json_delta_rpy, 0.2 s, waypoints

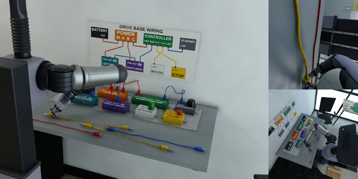R 284 38 21, -10 68 -73, -98 -19 -5, 3, tips 12 29 104, 13 50 105, 6 38 53, -8 35 48. Base. Camera -854 -758 735, 88 28 -38, 33 -94 5

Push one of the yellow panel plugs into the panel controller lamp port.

{"arm": {"position": {"x": 12.3, "y": -20.4, "z": 24.1}, "rotation": {"roll": -3.0, "pitch": -0.4, "yaw": 2.0}, "grip": 0.00, "thumb": {"thumb_x": 3.3, "thumb_y": 22.2, "thumb_z": -9.8}, "index": {"index_x": 5.1, "index_y": -22.1, "index_z": -11.1}, "middle": {"middle_x": 0.0, "middle_y": 0.0, "middle_z": -0.2}, "ring": {"ring_x": 0.0, "ring_y": 1.0, "ring_z": -1.0}}, "base": {"forward": 0.0, "left": -0.2, "turn_left": 0.0}}
